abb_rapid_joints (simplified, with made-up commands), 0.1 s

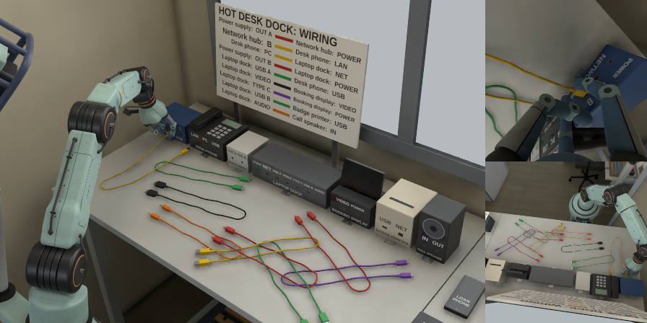R joints -31 31 63 -17 61 36, 607 292 48, 28 0 -96, 96 -1 28, 31, tips 0 28 102, 18 10 147, -18 10 147. Torso joints 41. Base. Camera -504 -1129 1179, 59 56 -58, 65 -75 -7
MoveAbsJ [-30.7,30.9,63.0,-17.2,60.6,36.3], v10, fine, tool0;
g_MoveTo 30.9;
Set_thumb [0.0,28.5,102.3];
Set_index [18.3,10.4,146.6];
Set_middle [-18.1,10.2,146.8];
Set_torso [41.3];
Set_base [0.0,0.0,0.0];

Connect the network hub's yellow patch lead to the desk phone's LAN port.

MoveAbsJ [-31.0,27.1,66.4,-17.3,61.1,36.5], v200, fine, tool0;
g_MoveTo 31.0;
Set_thumb [0.0,28.4,101.7];
Set_index [18.3,10.1,146.9];
Set_middle [-18.2,10.4,146.8];
